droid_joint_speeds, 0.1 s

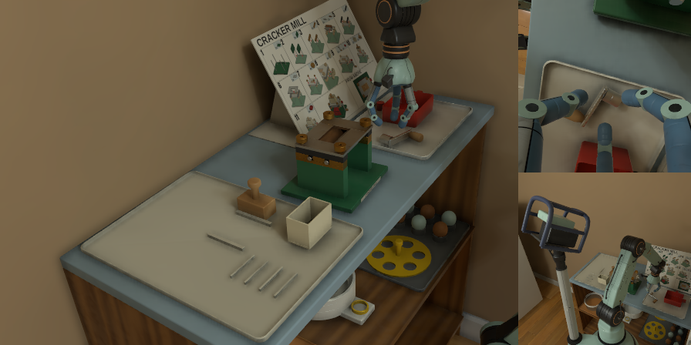R joints 37 24 110 16 44 -12, 361 -242 75, 2 13 -99, 80 -60 -7, 44, tips 0 -30 147, 26 15 146, -26 15 147. Torso joints 279. Base. Camera 300 1037 713, 26 -82 -52, -97 -25 -9

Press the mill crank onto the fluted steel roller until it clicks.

[-0.12, -0.01, 0.08, -0.33, -0.19, 0.37, 0.69, 0.000, 0.000, 0.000, 0.000, 0.000, 0.000, 0.000, 0.000, 0.000, 0.000, 0.000, 0.000, 0.00]
